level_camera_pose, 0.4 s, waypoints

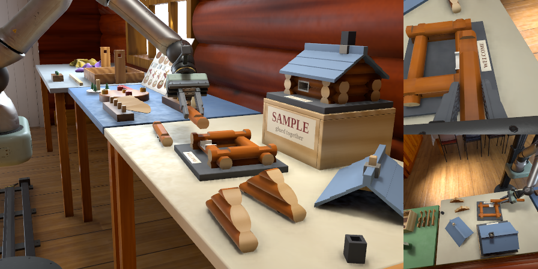R -21 218 1066, 19 65 -73, -97 0 -25, 29. Base. Camera 317, 0 25 97, 100 -1 0
R495554516519565427403500475029 B500500500

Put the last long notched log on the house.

R519555503521565427404500472019
